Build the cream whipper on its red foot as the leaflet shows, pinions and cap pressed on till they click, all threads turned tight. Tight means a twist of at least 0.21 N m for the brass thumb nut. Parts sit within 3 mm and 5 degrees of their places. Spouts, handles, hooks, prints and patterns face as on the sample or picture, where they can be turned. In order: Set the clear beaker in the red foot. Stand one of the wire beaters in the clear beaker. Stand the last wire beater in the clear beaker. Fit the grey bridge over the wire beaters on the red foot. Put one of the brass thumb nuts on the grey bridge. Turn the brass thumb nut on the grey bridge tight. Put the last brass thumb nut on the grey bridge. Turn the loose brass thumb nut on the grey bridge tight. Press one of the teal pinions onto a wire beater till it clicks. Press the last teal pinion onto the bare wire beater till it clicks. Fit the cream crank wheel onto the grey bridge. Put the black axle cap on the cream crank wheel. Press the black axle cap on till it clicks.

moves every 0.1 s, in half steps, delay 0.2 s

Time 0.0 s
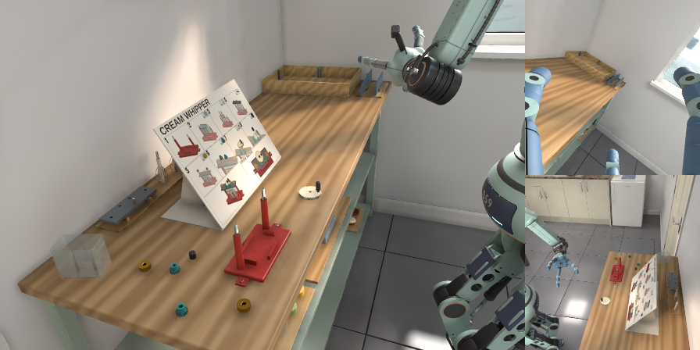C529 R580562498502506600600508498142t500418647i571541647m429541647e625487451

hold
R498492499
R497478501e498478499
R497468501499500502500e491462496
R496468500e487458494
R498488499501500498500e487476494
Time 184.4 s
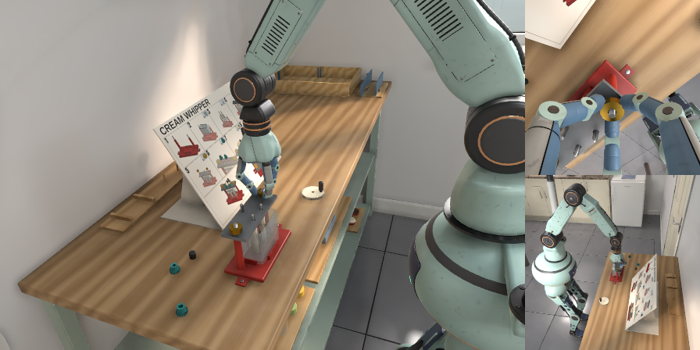C529 R494620445501600499597498474021t500482646i515509646m483509647e543491421

Rm520488488
hold
R500500500500500500500
hold
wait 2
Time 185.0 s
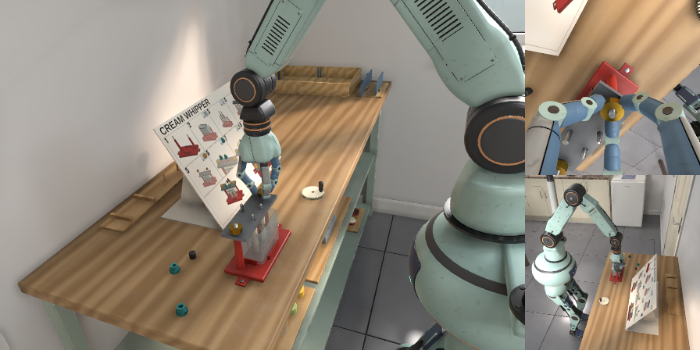C529 R494620445501600499596498471021t500482646i515509646m483509647e543491421

R499498497500496500500t500511495i483494492m517490491
R499498497500484500500t500505498i493498497m507496497
R499498497500450500500t500499500i501500500m499500500
R499500497500414500500t500497500i502501500m498501500
R501500498500394500500t500496500i504502500m496502500
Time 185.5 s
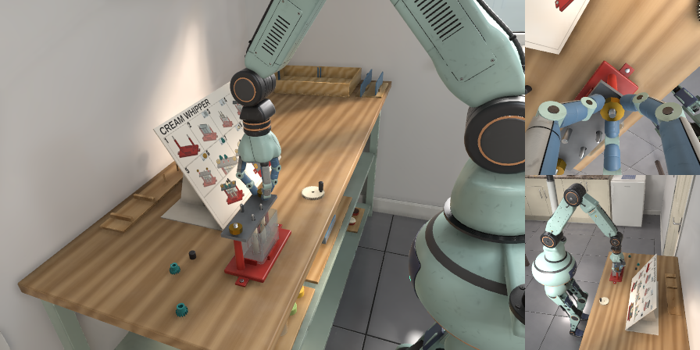C529 R494620445502600499598498481022t500481646i516510647m483509647e543491420

R501500498498390499500t500495500i505502500m496504500
R500500500498394499500
R500500500497392501500
R500500500497394501500
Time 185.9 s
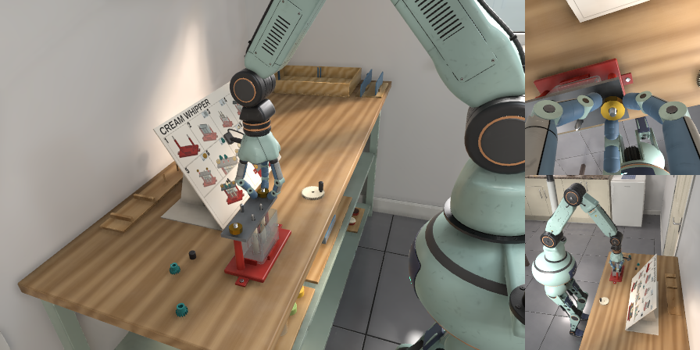C529 R494620445502600499584499555032t500476646i520512647m479512647e543491420

R500500500499392502500
R500500500500392500500
R500500500498392499500
R499500502498394499500
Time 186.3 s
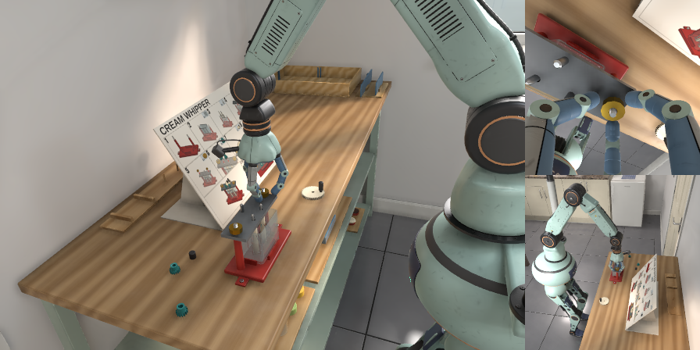C529 R494620445501600499518500598035t500475646i522513647m478513647e543491420

R499500502497392501500
R500500500499392502500
R500500500500392500500
R500500500500392500500
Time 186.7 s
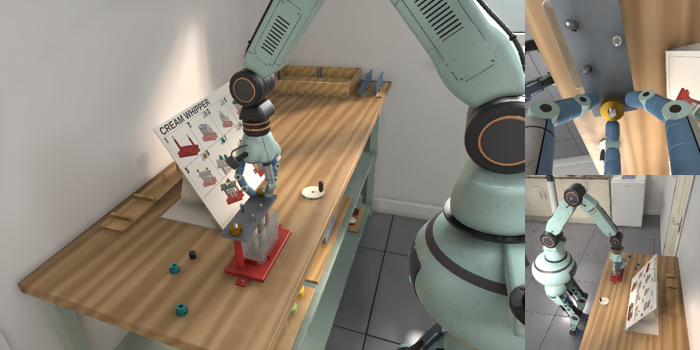C529 R493620445502600499443502582035t500475646i522513647m478513647e543491420

R500500500498394499500
R500500500498392499500
R500500500498392499500
R500500500498392499500
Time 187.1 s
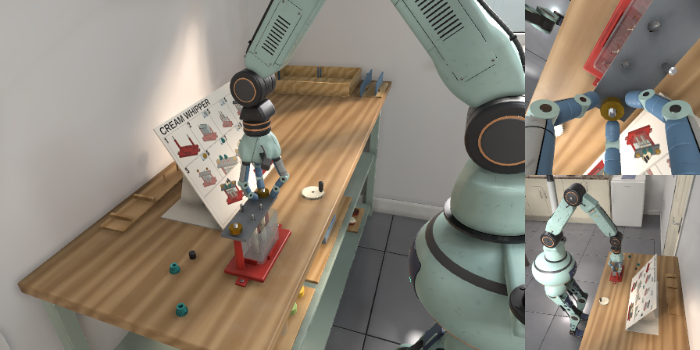C529 R494620445502600499401502515035t500475646i522513647m478513647e543491420

R500500500499392502500
R500500500499392502500
R500500500500392500500
R500500500498392499500
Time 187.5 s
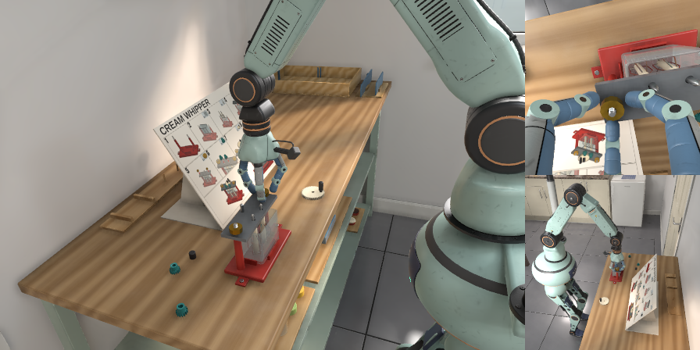C529 R494620445501600499421501439035t500475646i522513647m478513647e543491420

R500500500498400499500
R500500500500440500500
R500500500500480500500
R500500500500496500500
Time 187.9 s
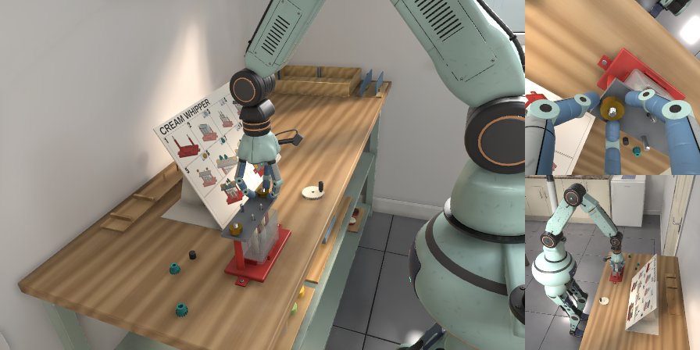C529 R494620445502600499483499401035t500475646i522513647m478513647e543491420

R500500500
Rt500505500i495497499m505497499
R500500500500504500500
R500500500500508500500t500505500i495497500m505497500
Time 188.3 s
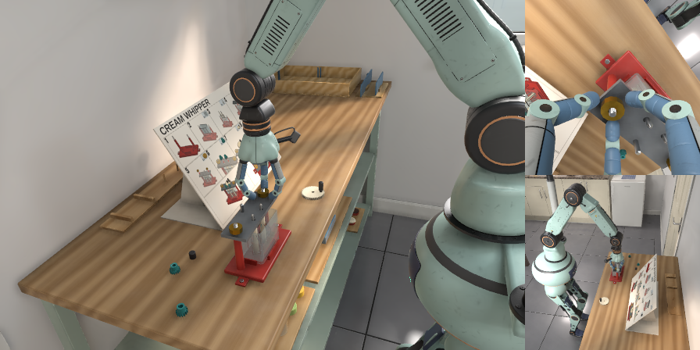C529 R494620445502600499487500401035t500475646i522513647m478513647e543491420

R500500500500518500500t500505500i496498500m504497500
R500500500500530500500t500502500i501500500m504498500
R500500500500556500500i498499499m501499499
R500500500502582501500t500509496i487494494m511493494
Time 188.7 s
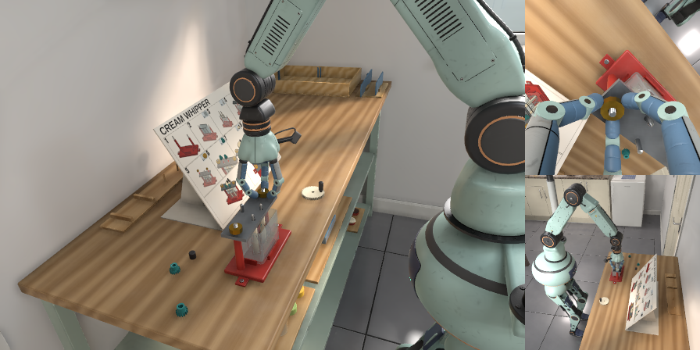C529 R494620445502600499477500403024t500480647i518510647m483510647e543491420

R500500500502596501500t500516492i478489488m519487488
R500500500500598500500t500523487i473485482m526482481
R500500500500598500500t500522488
R500498500501596498500i476485483m525483482
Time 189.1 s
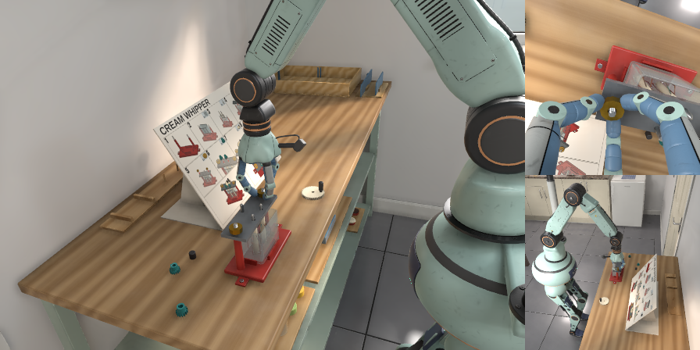C529 R494620445501600499425501433021t500481646i515509646m485510646e543491420

R500498500501598498500t500519490i478486486m522484485
R500498500502596501500t500521488i476484483m524482482
R500498500502600501500
R500498500500598500500
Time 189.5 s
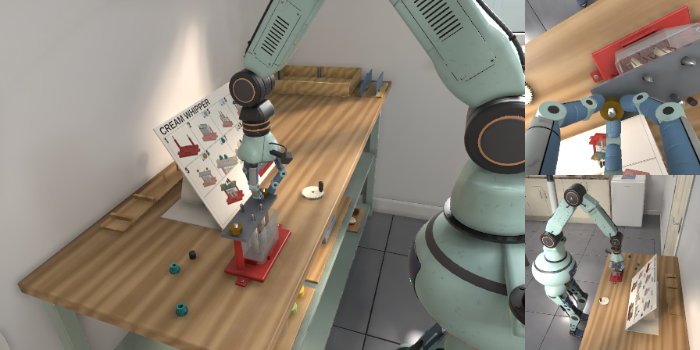C529 R493620445502600499400502499020t500482646i515509646m485510646e543491420

R501498498500598500500
R501498498503596499500
R501498498503596499500
R501498498500594500500
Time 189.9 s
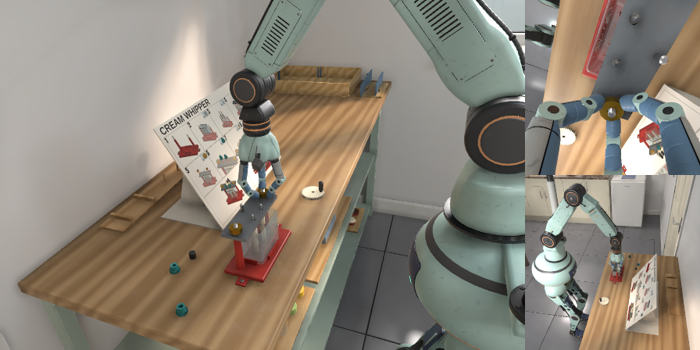C529 R493620445502600499425502566020t500482646i515509646m485510646e543491420

R501498498500570500500
R501498498500548500500
R501498498500538500500
R501498498500536500500
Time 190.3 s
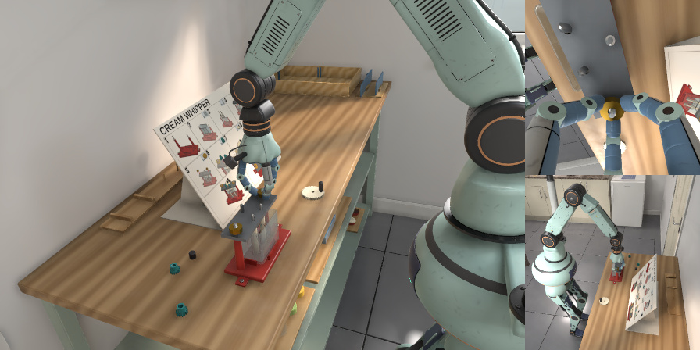C529 R494620445502600499475501597020t500482646i515509646m485510646e543491421

R501498498500536500500i477483483m524481482
R501498498500536500500
R501498498501536498500
R499498497503536499500
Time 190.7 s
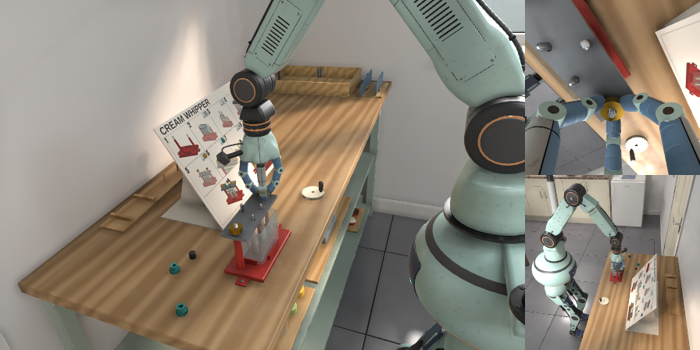C529 R494620445502600499502501600020t500482646i515509646m485510646e543491421

R499498497502536501500
R501498498500536500500m523480482
R499498497500536500500
R499498497500536500500
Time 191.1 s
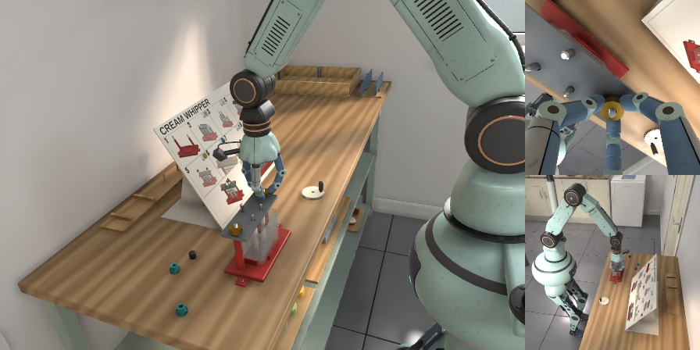C529 R494620445502600500529500596020t500482646i515509646m485510646e543491420

R499498497500536500500
R499498497500536500500
R499498497500534500500
R499498497500534500500
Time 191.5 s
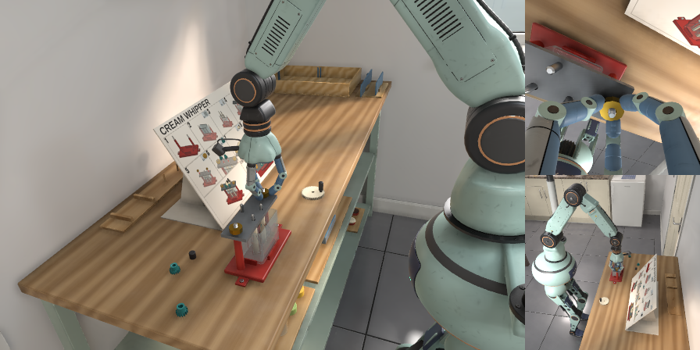C529 R494620445502600499554500584020t500482646i515509646m485510646e543491421

R498498499500536500500
R498498499500536500500
R498498499500536500500
R498498499500534500500i477484484m522479482
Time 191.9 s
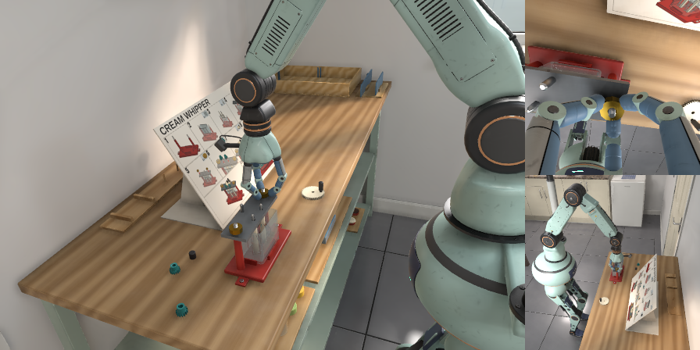C529 R494620445502600499574500567020t500482646i516508646m485510646e543491421

R498498499502526501500
R498498499502518501500
R498498499500512500500
R498498499500512500500i476487484m520478482
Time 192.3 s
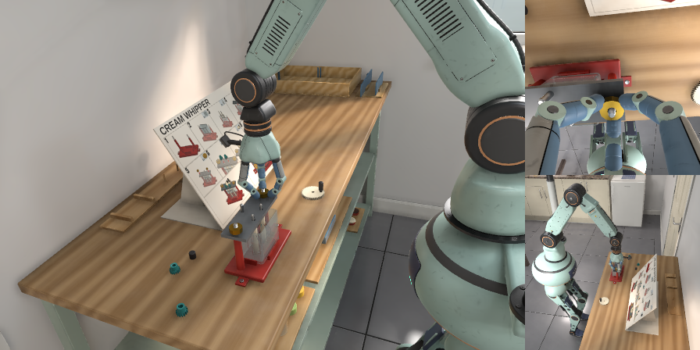C529 R494620445501600499587499549020t500481646i516507646m486510646e543491420

R496498498500512500500
R496498498500512500500
R497498501500512500500
R497498501500514500500t500522488i475487485m519477483
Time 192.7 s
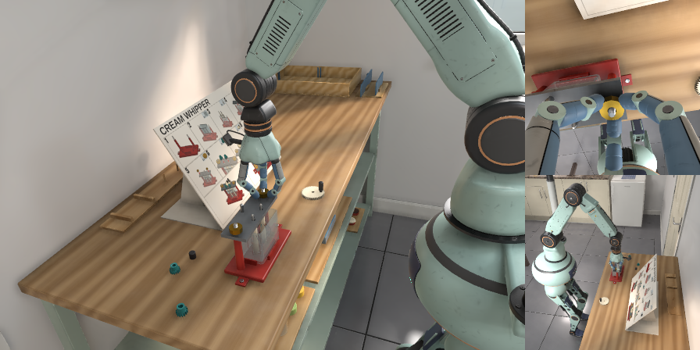C529 R494620445501600499591499541020t500481646i517507646m486510646e543491420

R498498499500512500500
R497498501500512500500
R497498501500512500500
R497498501500512500500i475489485m519476483
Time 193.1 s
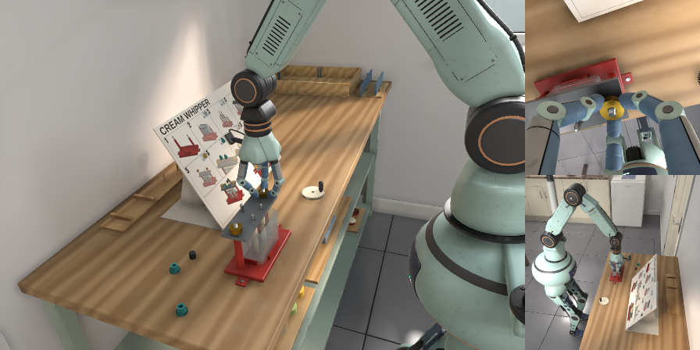C529 R494620445502600499594499533020t500481646i517507646m486510646e543491420

R497498501500514500500
R497498501500514500500
R497498501500512500500m518475483
R497498501500512500500
